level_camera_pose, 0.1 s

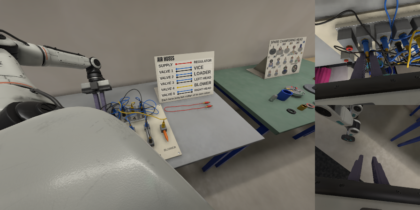R 467 317 -265, -24 94 24, 71 0 71, 27. L -282 416 351, 20 71 -68, 96 -1 27, 13. Base. Head 45 45. Camera 511, 0 71 71, 100 0 0
R617579184476594524571500571027 L429604338520571432596499527013 B500500500 E500500

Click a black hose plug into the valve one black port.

L429604338519571432596500527000
